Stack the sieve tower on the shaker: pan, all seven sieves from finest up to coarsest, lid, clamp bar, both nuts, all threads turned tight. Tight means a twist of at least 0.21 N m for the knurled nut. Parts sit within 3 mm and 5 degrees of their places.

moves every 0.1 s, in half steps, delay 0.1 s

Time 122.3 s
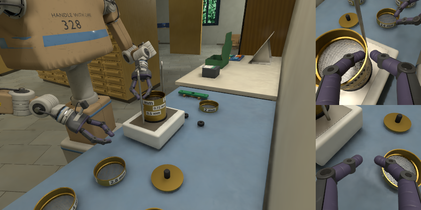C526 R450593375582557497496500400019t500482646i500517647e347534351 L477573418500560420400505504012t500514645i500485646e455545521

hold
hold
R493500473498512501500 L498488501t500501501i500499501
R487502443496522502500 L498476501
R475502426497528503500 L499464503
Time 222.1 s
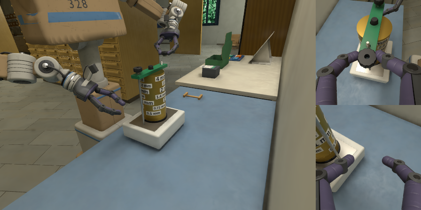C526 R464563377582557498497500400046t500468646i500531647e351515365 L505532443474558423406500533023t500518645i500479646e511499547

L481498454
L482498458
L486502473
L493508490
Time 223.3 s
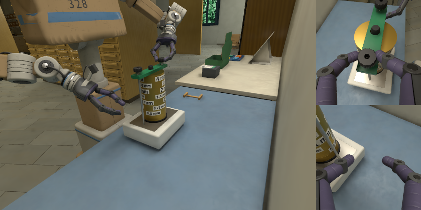C526 R464563376582557498497500400046t500468646i500531647e351515365 L501538432473558423406500533023t500518645i500479646e510505538

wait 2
Rt500502500i500496500 Lt500486495i500523491
Rt500506499i500491498 L498498501500502500500t500501500i500501500
Rt500503500i500496500 Lt500502500i500498500
Rt500499500i500502500 L498498501500502500500t500504500i500496500
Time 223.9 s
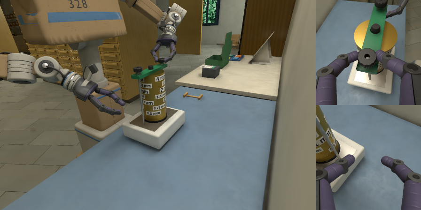C526 R464563377582557498497500400038t500472646i500526646e351515365 L501537432473558423406500534026t500520645i500477646e511505538

Rt500498501 L498498501500502500500t500508500i500493500
L498496501t500510500i500493500
L496488502500498500500t500507500i500496500
R499494503500498500500 L496478502500496500500
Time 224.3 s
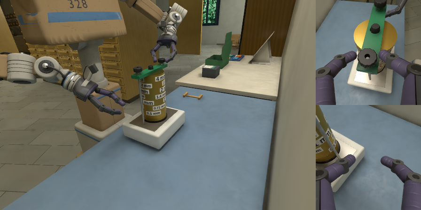C526 R464563376582557498497500400042t500470646i500529646e351515365 L501537432472558424406500534042t500529645i500471646e511504538

R505482507500488504500 L499466503
R512470508500478511500 L498456501t500500501
R515460511499472513500 L495458498506510498500
R515456511498468516500 L492466497511520495500
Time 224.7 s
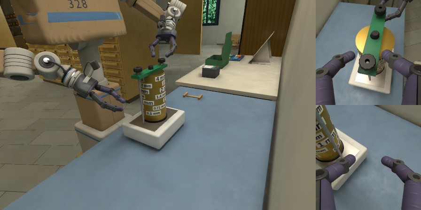C526 R466559378579561507508500400043t500470646i500529646e356510358 L500530432473559424406501534044t500530646i500470646e514500536

R515454511496466517500 L490478496515526494500
R515454511496464517500 L488488497518530492500e535448440
R514454513496464517500 L488496498518534490500e534436442
R513454516494464518500 L492498497517534489500e530430442
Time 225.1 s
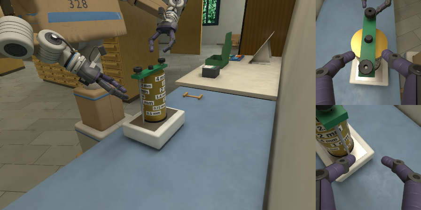C526 R469550381568570523533499406043t500470646i500530646e371503348 L498527431462569438415500552044t500530646i500470646e521490524

R513454516493464518500 L495498498514534487500e524428444
R514456518492464516500 L496498500514534487500e517430443
R510458519491464515500e585448481 L498498501514534487500e510430441
R507462523491464515500e580436484 L498496501513532486500e503430440
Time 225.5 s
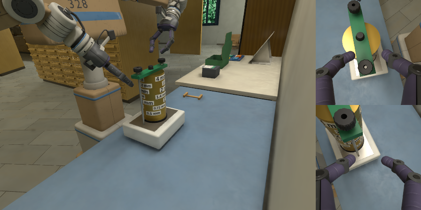C526 R472541384552578535556499417043t500470646i500530646e389495343 L497527431455578457431500572044t500530646i500470646e525475512

R507464523489466515500e578432489 L496496502512532482500e497428441
R506470526488468514500e577432498 L496498502512532482500e490432441
R509472527487468514500e578430506 L496496502512530482500e486434441
R515470524484468513500e582426515 L496494502509530481500e479434446
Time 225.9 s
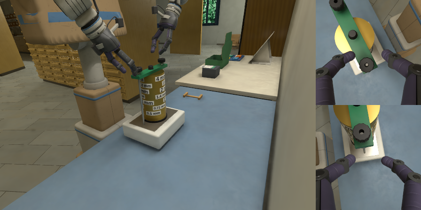C526 R474535389534586539576500434043t500470646i500530646e405480342 L497528431457587476451500587044t500530646i500470646e524460500

R515470524481470512500e582422524 L496494502509532479500e476436447
R515472524479470513500e581418533 L497494503509532479500
R513474521478472514500e574420542 L499492503506532478500e469452452
R513476521475472513500e569422549 L501492502504532479500e466448456
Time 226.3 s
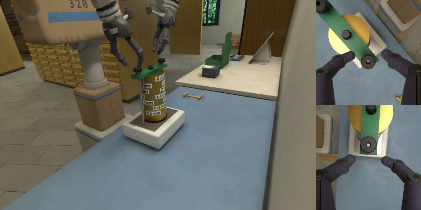C526 R477530394516593532589500454043t500470646i500530646e421463349 L497527431467594491473500596044t500530646i500470646e518448490

R510476519473474509500e561424557 L502490504504532479500
R509478520473474509500e554428562 L502490504501532478500
R506484519475476508500e548434567 L503490503500530478500
R505488517474478506500e540440568 L503490503500530480500
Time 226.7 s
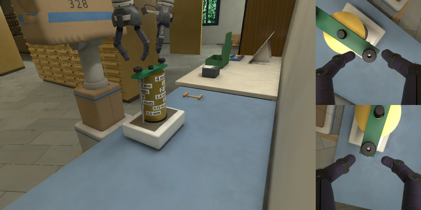C526 R479526397504599515596500473043t500470646i500530646e433447361 L499526431481598499497501600044t500530646i500470646e513440484

R504494514477480503500e533456562 L503492503500532478500
R500500511484486503500e522472547 L503496503498530479500
R500500506490492502500e512484529 L503498501497526484500
L503502501497518488500
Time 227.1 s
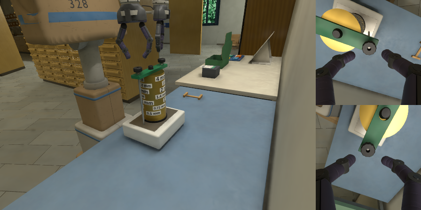C526 R480525399500600500599500485043t500470646i500530646e438439371 L501525432496600501520500598044t500530646i500470646e509436482

L501502502500510494500
R496498502
hold
hold
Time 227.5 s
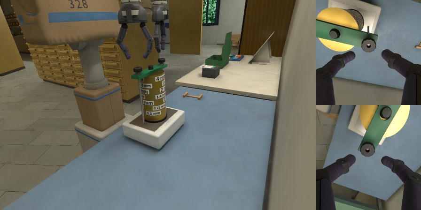C526 R480525399500600500599500486043t500470646i500530646e438439372 L501525432500600501527499596044t500530646i500470646e509435481

hold
hold
R497498503 L497498503
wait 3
R496514502e503506501
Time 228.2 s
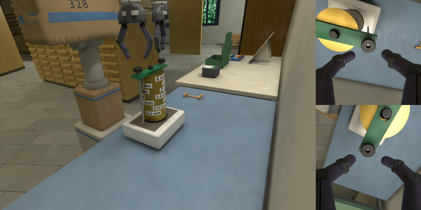C526 R480525399500600500599500486043t500470646i500530646e438439372 L501525432500600501527499596044t500530646i500470646e509435481

R494532502502500499500e502508499 L497500503
R494536500e504514498 L497514503497500499500
R496532500e506520500 L496530502
R498530501 L498534501
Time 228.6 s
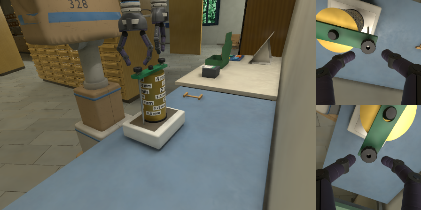C526 R480533399500600500599500486043t500470646i500530646e438442372 L501529432500600500527500596044t500530646i500470646e510438481

R498526501499492498500t500502499 L498532501
R498512501499454498500t500505499i500495499 L496528502
R496502502500412500500t500501500i500500501 L497524503500494500500t500499500
R496496502500396500500t500503499i500495499e501478513 L497512503500454500500t500495499i500505499
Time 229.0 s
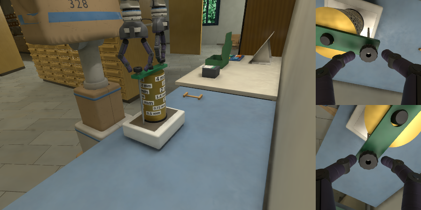C526 R480537399500600500598500521037t500474646i500527646e439443372 L501536432500600500525500597044t500530646i500470646e511442480

R499496503500392500500t500498501i500501501 L498502501500412500500t500498500i500502501
R498496501500390500500t500498500 L498498501500394500500t500495499i500506499
R498498501500390500500 L497498503500398500500t500501500i500499501
R498498501500392500500e501478517 L499498503499440498500e503508501
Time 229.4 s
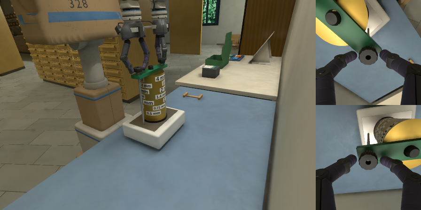C526 R480537399500600500551500586040t500472646i500528647e439438375 L501537432500600500455500589035t500526646i500474646e512448480

R496498502500392500500 L498498501499482498500
R496496502500392500500 L496496502500498500500i500499500
R496496502500390500500 Lt500501500
R498496501500392500500e501500502
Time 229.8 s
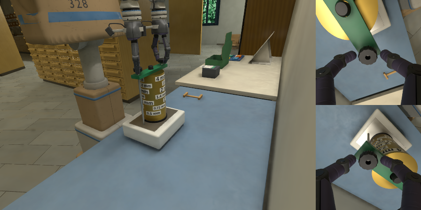C526 R480537400500600500471500596040t500471646i500528647e439434379 L501537432500600500448500585040t500528646i500472647e512447480

R498496501500392500500
R498498501500392500500e499502498
R498498501499392498500
R496498502500392500500e502504499
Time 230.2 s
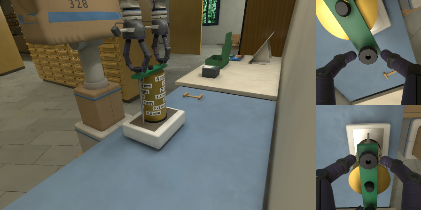C526 R480537399500600500409500542040t500471646i500528647e439433379 L501537432500600500448500585040t500529646i500472647e512447480

R496498502500392500500e502510495
R498498501500392500500e501506497
R498498501500392500500e501502502
R498496501499390498500e501502502
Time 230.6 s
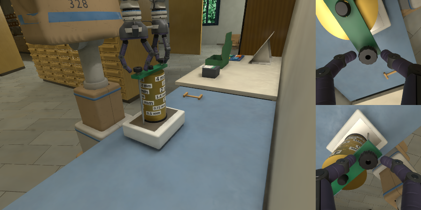C526 R480537399500600500407500463040t500471646i500528647e439434378 L501537432500600500448500585040t500529646i500472647e512447480

R496496502499390498500
R496498502500390500500e503502501
R496498502500392500500e502510495
R498498501500392500500e502506499
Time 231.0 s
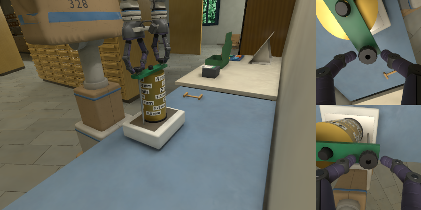C526 R480537400500600500465501406040t500471646i500528647e439434378 L501537432500600500448500585040t500529646i500472647e512447480

R498498501500390500500e503504501
R498496501500392500500
R496498502500398500500
R496498502500436500500
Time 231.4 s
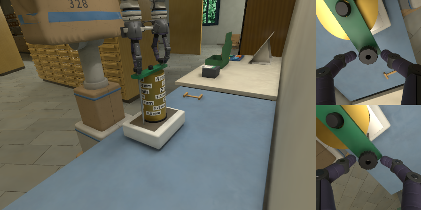C526 R480537399500600500545500410040t500471646i500528647e439432380 L501537432500600500448500585040t500529646i500472647e512447480

hold
R498496501500498500500
hold
Rt500504500i500494500 Lt500495500i500505500
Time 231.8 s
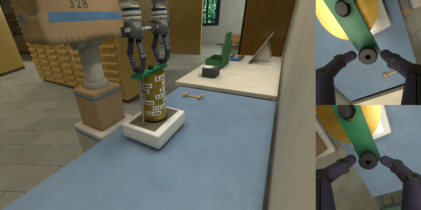C526 R480537399500600500553500415040t500471646i500528647e439431380 L501537432500600500448500585040t500529646i500472647e512447480

hold
R496498502499502498500t500505500 L496498502500502500500i500505500
Rt500504500i500494500 L498498501t500496500i500505500
R498498501500502500500t500504500i500494500 L498498501500502500500t500496500i500505500
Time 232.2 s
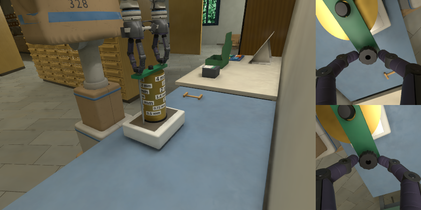C526 R480537399501600500552500415030t500476646i500523647e439431380 L501537432500600500449500586030t500523646i500477647e512447480

Rt500504500i500499499 L496498502500502500500t500501500i500501500
R499498503500510500500t500510497i500484494 L496498502500510500500t500490496i500516494
R497498503500548500500t500521491i500469485 L498498501500548500500t500479491i500531485
R498498501500588500500t500529485i500457475 L498498501500588500500t500471486i500541476
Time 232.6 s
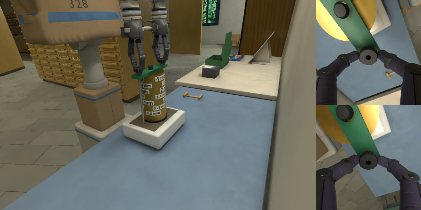C526 R480537400500600500538500407026t500479646i500521646e439432379 L501537432500600500463500593026t500522645i500480646e512447480

R498498501500606500500t500528486 L496496502500608500500i500539478e489476494
R498496501499608498500 L497496503500610500500t500471486i500539478
R496496502499610498500 L498496501500610500500
R496496502500610500500 L498496501500610500500t500472487
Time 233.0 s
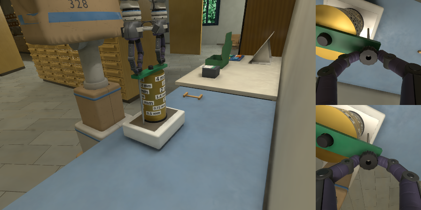C526 R480537399501600500458500409024t500479645i500520646e439437375 L501537432500600500543500590024t500521645i500480645e510442479

R496496502500608500500 L498496501500610500500
R498496501500610500500 L498496501500610500500e484474494
R496496502502608499500 L498496501498608501500
R497496503499608498500 L498496501498610501500
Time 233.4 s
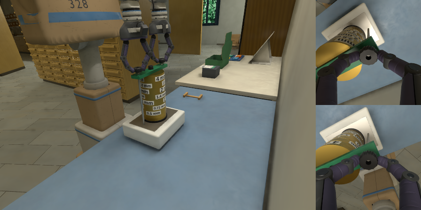C526 R480537399500600500405501469024t500479645i500520646e439443372 L501537432500600500596500529024t500521645i500480646e507437479

R497498503500608500500 L496496500500610500500
R499496503502608499500e503518497 L496496500499608498500
R498496501502608499500e503504501 L496496500500608500500e491492495
R497496503500608500500e502496506 L496496500500608500500e499502498
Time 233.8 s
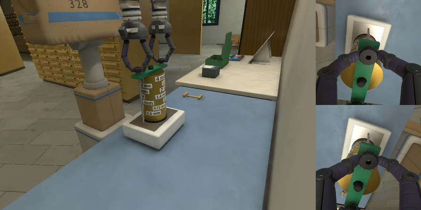C526 R480537399500600500413500549024t500480645i500520646e439446371 L501537432500600501586500448024t500521645i500480646e505434477

R497496503500608500500e502500504 L496496500498608501500e503506501
R499496503499608498500e501502502 L496496500498610501500e500502500
R499496503499606498500e503504501 L496496500500610500500e498504496
R499496503500610500500e504504505 L496496500500612500500
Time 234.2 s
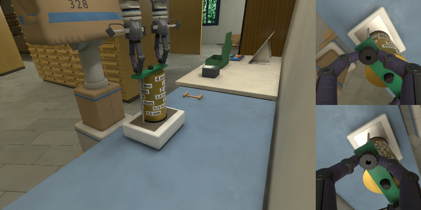C526 R480537399501600500477500597024t500479645i500520646e439446371 L501537432500600500520500402024t500521645i500480646e505434477

R498496501502610499500e501502502 L496496502498608501500e501504497
R498496501500610500500e502496504 L496496502498610501500e504508500
R499496503500610500500 L496496502500612500500e502506499
R499496503499608498500e501500502 L494496502500610500500e499504498
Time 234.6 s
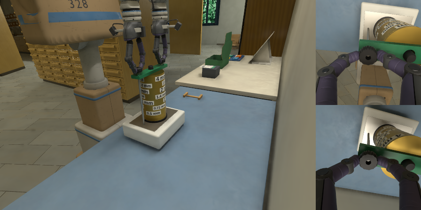C526 R480537400500600500556500583024t500479645i500520646e439446371 L501537432500600500440500420024t500520645i500480646e505434477

R498496501499608498500 L496496502500608500500e502504499
R498496501500610500500e501498502 L496496502498610501500
R498496501502610499500 L496496502498610501500e500500500
R496496502500600500500 L497496503500602500500
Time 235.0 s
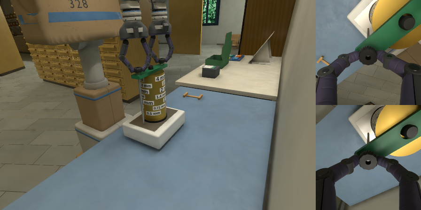C526 R480537400500600500599500515024t500479645i500520646e439446371 L501537432500600500401500490024t500520645i500480646e504433477

R496496502500564500500 L497496503500564500500
hold
hold
R498496501500500500500 L496496502500500500500
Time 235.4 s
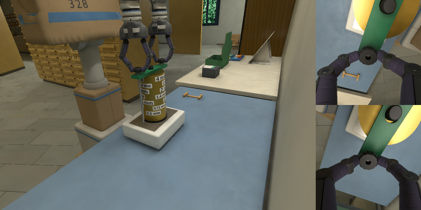C526 R480537399500600500599500487024t500479645i500520646e439448370 L501537432500600500402500518024t500520645i500480646e504432477

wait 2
Rt500522490i500467484 L497496503500498500500t500479491i500532485
R496496502500498500500t500508497i500488496 Lt500493498i500512497
Rt500499500i500501500 L496496502500498500500t500501500i500499500
R496496502500490500500t500497500i500503500 L496496502500490500500t500503500i500497500
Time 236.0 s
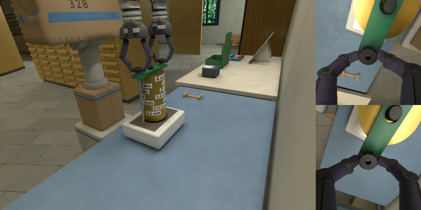C526 R480537399500600500599500488026t500478645i500521646e439448370 L501537432500600500401500517026t500521645i500479646e504432477

R496496502500452500500t500495500i500504500e501484508 L499496503500452500500t500505500i500496500
R498498501500412500500t500494500i500506500 L499498503500412500500
R499498503500394500500i500506500 L499498503500394500500t500502500
R499496503500392500500t500498501i500504500 L499498503500392500500t500501500i500498500
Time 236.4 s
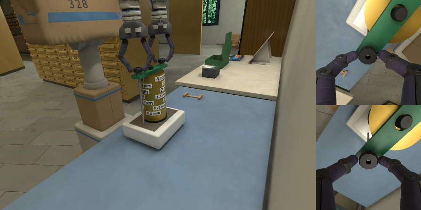C526 R480537399500600500595500532037t500472645i500526647e439445372 L501537432500600500404500472035t500526645i500475647e506435478

R496496502500390500500i500501500 L498498501500390500500t500502501i500498500
R498498501500392500500e502478514 L496498502500392500500
R496498502500390500500 L496498502500390500500
R496496502499392498500 L499498503500392500500t500501500i500499500
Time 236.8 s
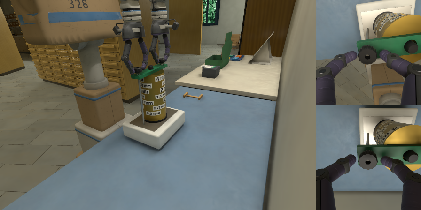C526 R480537399500600500540500592040t500471646i500528647e439440374 L501537432500600500456500410039t500528646i500473647e510441479

R498496501497390499500 L498498501502390499500
R498498501498388501500e502478521 L498496501502390499500
R498498501500392500500 L496498502500392500500
R498496501500390500500 L497498503500390500500e503508501
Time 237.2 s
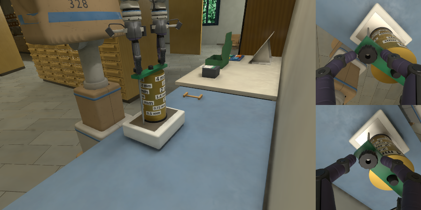C526 R480537399500600500459500591040t500471646i500528647e439435377 L501537432500600500537500407040t500528646i500472647e512446480

R496496502500390500500e500496506 L498498501500390500500
R496496502500390500500e502506499 L496496502500390500500e498500496
R498498501500390500500e504508498 L496498502500390500500
R498498501500390500500 L498498501500390500500e496498495
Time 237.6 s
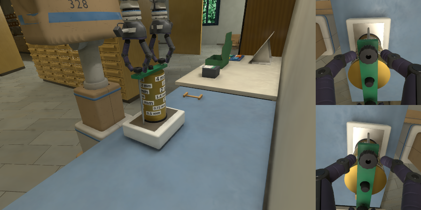C526 R480537400500600500405500531040t500471646i500528647e439434378 L501537432500600500594500465040t500528646i500472647e512446480

R498498501497392499500e501502502 L499498503500390500500e496494495
R496496502499394498500 L497496503500392500500e499502498
R496498502500390500500e502504499 L496496502500390500500e498504496
R496498502498390501500e503510497 L498498501500392500500e498504496
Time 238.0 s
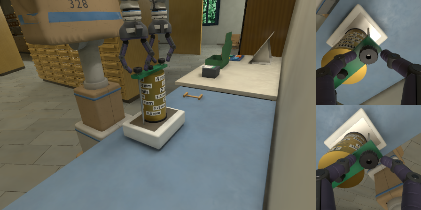C526 R480537400501600500413501450040t500471646i500528647e439433379 L501537432500600500589500546040t500528646i500472647e512446480

R498498501500392500500 L498498501500392500500e497498497
R498498501500390500500e501502502 L496498502500390500500
R496496502500390500500e501506497 L496496502500390500500e499502498
R496496502500390500500t500506500i500495500e502504499 L499498503500390500500t500495500i500505500e500502500
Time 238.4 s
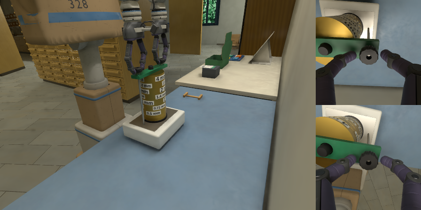C526 R480537400500600500478500402040t500471646i500528647e439434378 L501537432500600500526500596040t500528646i500472647e511446480

R498498501500390500500e503504501 L499498503500390500500e499500498
R498498501500400500500t500506500i500495500 L499498503500400500500t500495500i500505500
R498498501500440500500t500506500i500495500 L496496502500440500500t500495500i500505500
Rt500501500i500495500 Lt500499500i500505500
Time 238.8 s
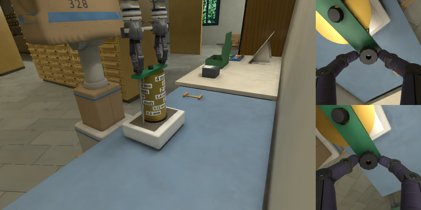C526 R480537400500600500552500415030t500477647i500523647e439433379 L501537432500600500452500588031t500524646i500477647e512447480

Rt500502499i500499499 Lt500495498i500508497
R496498500499510498500t500513495i500483494 L498498501500510500500t500484494i500525490
R496498502499548498500t500524489i500468485 L498498501500548500500t500473488i500538480e495486498
R498496501500588500500t500531485i500459477 L496496502500588500500t500471486i500540477
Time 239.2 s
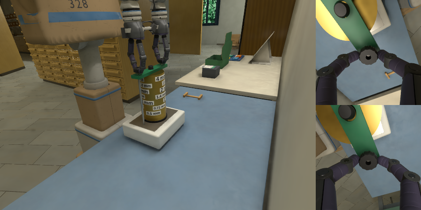C526 R480537400501600500548500412026t500479646i500521646e439433379 L501537432500600500456500590026t500522646i500479646e511446480

R498496501500606500500 L496496502500606500500t500470485i500540477
R496496502500610500500 L498496501500610500500t500471486
R496496500500612500500 L498496501498610501500
R496496502500610500500 L496496502500610500500
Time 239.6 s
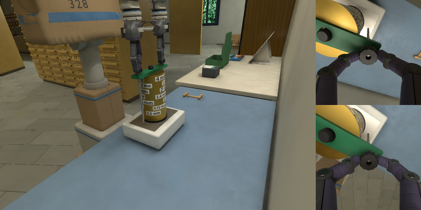C526 R480537400500600500471500404024t500480646i500521646e439439375 L501537432500600500533500594025t500521645i500480646e510442480

R496496502500610500500 L496496502500612500500
R496496502501610497500 L496496502500610500500
R496496502499608498500e501516493 L496496502500608500500e484476492
R496496502500608500500 L496496500500608500500
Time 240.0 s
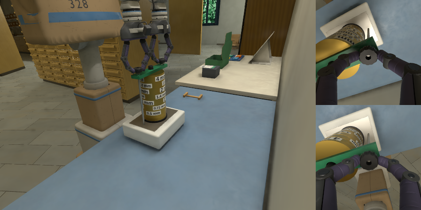C526 R480537399501600500410501457024t500480646i500521646e439443372 L501537432500600500592500539025t500521645i500480646e507437478

R497496503500610500500 L496496500500610500500
R497496503502610499500e500514494 L496496502498610501500
R497496503502608499500 L496496502498608501500e497498499
R497496503500610500500e501500502 L496496502500610500500
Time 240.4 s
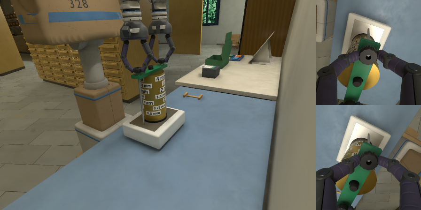C526 R480537399500600500408500538024t500480646i500521646e439447371 L501537432500600500591500458025t500521645i500480646e505434478

R497496503500608500500e503492507 L496496502500608500500e498502496
R497496503499610498500e502498504 L496496502498610501500e504508498
R497496503500610500500e501502502 L496496502498610501500e502506499
R497496503502610499500e501504502 L496496502499610498500e499504498
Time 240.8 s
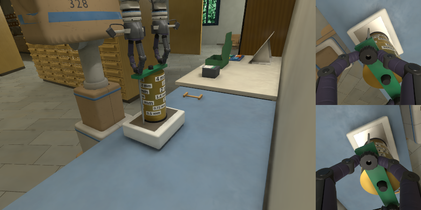C526 R480537399500600500466500594024t500480646i500521646e439446371 L501537432500600500530500404025t500521645i500480646e505434477

R500496504499608498500e502498504 L496496502499608498500e501506497
R499496503500610500500 L496496502500610500500
R499496503500608500500e502502504 L496496502501608502500e499502498
R499496503499610498500 L496496502500610500500
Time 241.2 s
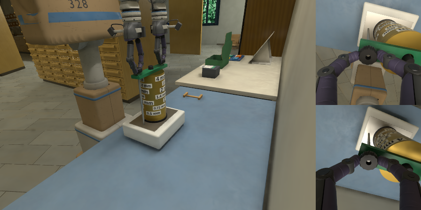C526 R480537399500600500547500588024t500480646i500521646e439446371 L501537432500600500449500414025t500520645i500480646e504434477

R499496503499608498500e502500504 L496496502498608501500e502504499
R499496503502608499500e502496504 L496496502500608500500e507510501
R501496502502610499500e502496504 L496496502500610500500
R500496500500604500500 L496496502500604500500
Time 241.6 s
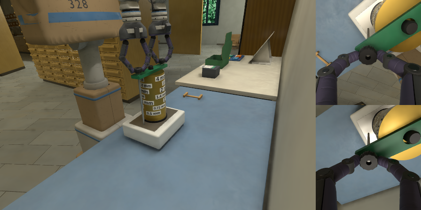C526 R480537400500600500597500526024t500480646i500521646e439446371 L501537432500600500402500479025t500520645i500479646e504433477

R498496501499564498500 L497496503500562500500
L497496503500522500500
hold
R500496500500500500500
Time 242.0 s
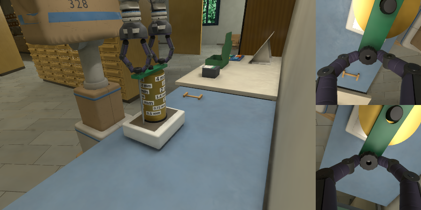C526 R480537400501600500599499487024t500480646i500521646e439447371 L501537432500600500402500518025t500520645i500479646e503432476

hold
hold
R498496501500498500500t500522490i500468484 L498496501t500478491i500533485
Rt500508497i500488496 L498496501500498500500t500492497i500512496
